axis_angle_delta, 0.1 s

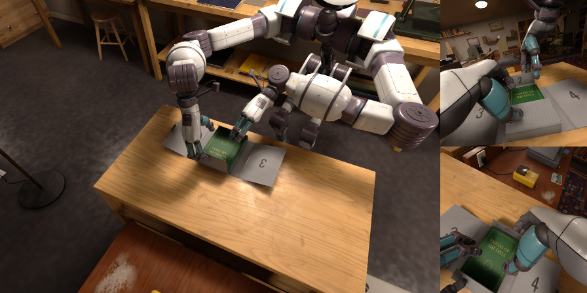R 878 -94 964, -39 13 -91, 88 32 -34, 91, tips 21 3 153, 30 114 155, 6 114 154. L 764 -41 950, 44 -27 -86, -88 -32 -35, 59, tips 22 -19 153, 30 -98 155, 6 -98 154. Base. Camera 1317 305 1685, -49 -38 -78, -60 80 -1

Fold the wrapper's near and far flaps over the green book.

right position: -1.9 -0.7 0.0; rotation: 0.99 -0.10 0.09 5.5; gripper: 9.0; thumb: 0.0 0.0 0.0; index: 0.0 -0.1 0.0
left position: 0.6 0.1 -1.1; rotation: -0.20 -0.98 -0.01 0.3; gripper: 5.8; thumb: 0.0 0.0 0.0; index: 0.0 0.0 0.0; middle: 0.0 0.0 0.0
base: 0.0 0.0 0.0
